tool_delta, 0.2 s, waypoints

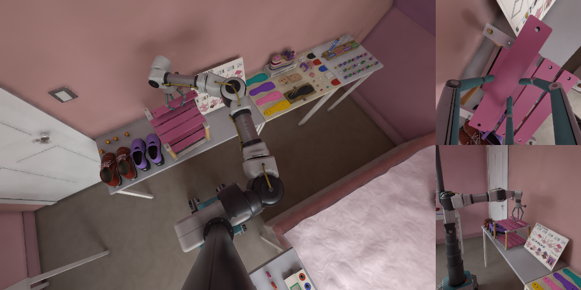R -259 897 614, 0 100 -1, 54 -1 -84, 58, tips 0 -43 199, 25 19 198, -26 19 198. Base. Camera 1169, 0 93 36, 100 0 0

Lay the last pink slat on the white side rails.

R460466503501500499484t500515498i499490499m501491499 B500500500
